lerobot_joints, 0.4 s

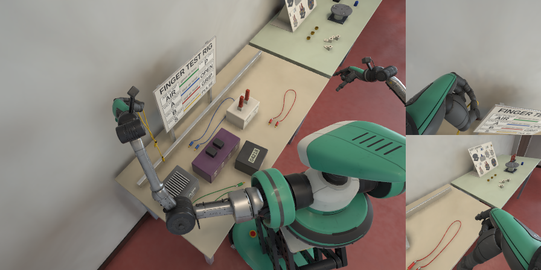R joints 46 82 -26 101 -90 58 -125, 553 -372 246, 17 60 -78, 90 -42 -13, 72, tips 15 -12 123, 16 105 124, 6 44 74, -10 40 67, -22 39 60. L joints 3 88 62 85 -98 84 -116, 437 576 532, 66 -45 -60, -56 -83 -1, 0, tips 18 -38 107, 19 -51 108, 7 -45 63, -10 -43 55, -22 -42 51. Torso joints 234. Base. Camera -164 454 1185, 53 -9 -85, -24 -97 -5
{"right_j1.pos": 45.9, "right_j2.pos": 82.1, "right_j3.pos": -25.7, "right_j4.pos": 101.0, "right_j5.pos": -90.5, "right_j6.pos": 57.8, "right_j7.pos": -125.4, "right_grip.pos": 75, "right_thumb_x.pos": 15.1, "right_thumb_y.pos": -12.3, "right_thumb_z.pos": 123.0, "right_index_x.pos": 15.6, "right_index_y.pos": 105.5, "right_index_z.pos": 123.8, "right_middle_x.pos": 5.9, "right_middle_y.pos": 43.6, "right_middle_z.pos": 74.3, "right_ring_x.pos": -10.2, "right_ring_y.pos": 40.4, "right_ring_z.pos": 66.6, "right_little_x.pos": -21.6, "right_little_y.pos": 39.1, "right_little_z.pos": 59.8, "left_j1.pos": 2.8, "left_j2.pos": 88.1, "left_j3.pos": 61.9, "left_j4.pos": 85.1, "left_j5.pos": -98.5, "left_j6.pos": 84.4, "left_j7.pos": -116.4, "left_grip.pos": 0, "left_thumb_x.pos": 17.9, "left_thumb_y.pos": -37.8, "left_thumb_z.pos": 107.2, "left_index_x.pos": 19.2, "left_index_y.pos": -50.9, "left_index_z.pos": 108.4, "left_middle_x.pos": 6.9, "left_middle_y.pos": -44.8, "left_middle_z.pos": 62.9, "left_ring_x.pos": -9.9, "left_ring_y.pos": -43.3, "left_ring_z.pos": 55.5, "left_little_x.pos": -22.0, "left_little_y.pos": -41.9, "left_little_z.pos": 51.0, "t1.pos": 233.8, "forward.pos": 0.0, "left.pos": 0.0, "turn_left.pos": 0.0}

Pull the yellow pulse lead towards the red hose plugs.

{"right_j1.pos": 45.9, "right_j2.pos": 82.1, "right_j3.pos": -25.7, "right_j4.pos": 101.0, "right_j5.pos": -90.5, "right_j6.pos": 57.8, "right_j7.pos": -125.4, "right_grip.pos": 75, "right_thumb_x.pos": 14.9, "right_thumb_y.pos": -12.0, "right_thumb_z.pos": 123.1, "right_index_x.pos": 15.8, "right_index_y.pos": 105.6, "right_index_z.pos": 124.2, "right_middle_x.pos": 5.9, "right_middle_y.pos": 43.6, "right_middle_z.pos": 74.2, "right_ring_x.pos": -10.2, "right_ring_y.pos": 40.4, "right_ring_z.pos": 66.4, "right_little_x.pos": -20.8, "right_little_y.pos": 38.7, "right_little_z.pos": 59.4, "left_j1.pos": 2.8, "left_j2.pos": 88.1, "left_j3.pos": 61.9, "left_j4.pos": 85.1, "left_j5.pos": -98.5, "left_j6.pos": 84.3, "left_j7.pos": -116.4, "left_grip.pos": 0, "left_thumb_x.pos": 18.0, "left_thumb_y.pos": -43.9, "left_thumb_z.pos": 103.9, "left_index_x.pos": 20.3, "left_index_y.pos": -45.7, "left_index_z.pos": 105.1, "left_middle_x.pos": 6.9, "left_middle_y.pos": -44.3, "left_middle_z.pos": 63.3, "left_ring_x.pos": -10.0, "left_ring_y.pos": -43.1, "left_ring_z.pos": 55.5, "left_little_x.pos": -21.4, "left_little_y.pos": -41.5, "left_little_z.pos": 50.9, "t1.pos": 233.9, "forward.pos": -0.1, "left.pos": -0.1, "turn_left.pos": 0.0}
